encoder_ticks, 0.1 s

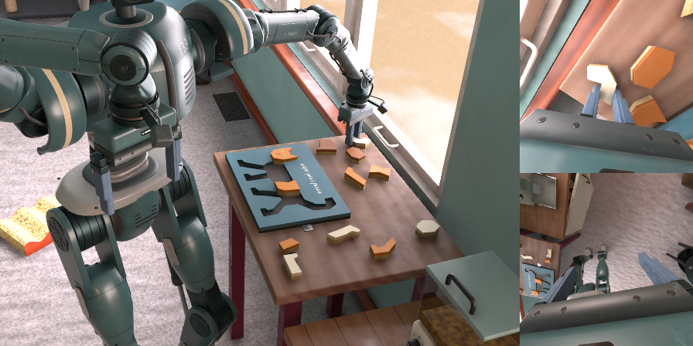R joints -20 137 39 106 -45 86 -141, 386 -250 494, 0 0 -100, 0 -100 0, 110. L joints 49 82 -147 44 12 41 -94, 78 749 22, 0 1 -100, -4 -100 -1, 23. Torso joints 456. Base. Camera 1052 -715 1070, -56 61 -56, 72 69 3
1823,3611,2489,3259,1533,3028,448,110,2601,2976,379,2543,2182,2515,979,23,456,0,0,2048

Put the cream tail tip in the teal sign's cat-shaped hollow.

1823,3611,2489,3260,1533,3028,448,110,2629,2992,373,2557,2150,2511,990,18,456,0,0,2048
